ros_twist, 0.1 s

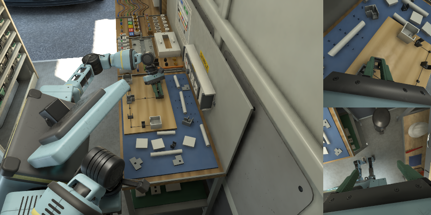R 331 -278 339, 0 0 -100, 0 -100 0, 110. L 543 435 81, 22 -52 -83, -92 -39 0, 18. Base. Camera 417 -559 1009, 10 69 -72, 99 -13 1

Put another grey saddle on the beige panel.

right_twist: {linear: {x: 0.000, y: 0.000, z: 0.000}, angular: {x: 0.00, y: 0.00, z: 0.00}}
right_gripper: {position: 0.110}
left_twist: {linear: {x: -0.128, y: 0.055, z: 0.002}, angular: {x: -0.14, y: 0.03, z: -0.61}}
left_gripper: {position: 0.008}
cmd_vel: {linear: {x: 0.000, y: 0.000}, angular: {z: 0.00}}
